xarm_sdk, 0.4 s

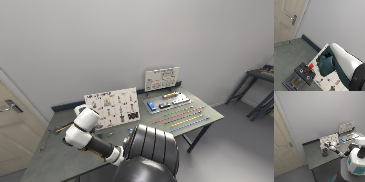R 414 -336 1126, 35 -14 -93, 74 -57 36, 0, tips 21 45 80, 18 48 125, 6 44 74, -10 40 66, -22 38 59. Base. Head -74 35. Camera 14 -88 1564, 22 -79 -57, -96 -27 0
arm.set_servo_cartesian([414.3, -335.8, 1125.5, 158.7, -5.7, 54.5])
arm.set_gripper_position(0)
arm.move_thumb(21.4, 44.5, 80.3)
arm.move_index(17.6, 47.8, 124.6)
arm.move_middle(6.4, 43.8, 74.3)
arm.move_ring(-10.3, 39.8, 66.4)
arm.move_little(-22.2, 38.4, 59.3)
base.move(0.0, 0.0, 0.0)
head.move(-74.5, 34.8)

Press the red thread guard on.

arm.set_servo_cartesian([414.6, -400.6, 1156.7, 159.4, -3.5, 46.6])
arm.move_thumb(22.0, 44.8, 81.1)
arm.move_index(17.5, 47.2, 124.3)
arm.move_middle(6.5, 43.8, 74.2)
arm.move_ring(-10.4, 40.1, 66.8)
arm.move_little(-22.1, 38.4, 59.3)
head.move(-74.4, 34.9)
